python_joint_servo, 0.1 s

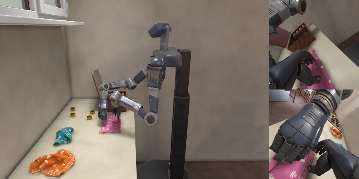R joints -2 53 -58 58 72 -70 -55, 468 128 863, 0 0 -100, -16 99 0, 50, tips 15 14 124, 21 79 125, 4 80 126, -13 80 122, -28 82 109. L joints 70 21 -80 107 56 -89 -58, 368 109 862, 0 -2 -100, -16 99 -2, 50, tips 15 -14 124, 21 -79 125, 4 -79 126, -12 -80 122, -27 -81 110. Torso joints 613. Base. Camera 63 1578 1542, 12 -95 -29, -99 -12 0
right.servo_j([-0.043, 0.918, -1.009, 1.020, 1.260, -1.213, -0.968])
right.gripper.move(0.050)
right.move_thumb(0.015, 0.014, 0.124)
right.move_index(0.021, 0.079, 0.125)
right.move_middle(0.004, 0.080, 0.126)
right.move_ring(-0.013, 0.080, 0.122)
right.move_little(-0.028, 0.082, 0.109)
left.servo_j([1.214, 0.375, -1.398, 1.860, 0.971, -1.562, -1.005])
left.gripper.move(0.050)
left.move_thumb(0.015, -0.014, 0.124)
left.move_index(0.021, -0.079, 0.125)
left.move_middle(0.004, -0.079, 0.126)
left.move_ring(-0.012, -0.080, 0.122)
left.move_little(-0.027, -0.081, 0.110)
torso.move(0.613)
base.move(0.000, 0.000, 0.000)

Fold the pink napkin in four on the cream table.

right.servo_j([-0.058, 0.907, -1.005, 0.996, 1.260, -1.190, -0.987])
left.servo_j([1.244, 0.360, -1.416, 1.840, 0.958, -1.557, -1.040])
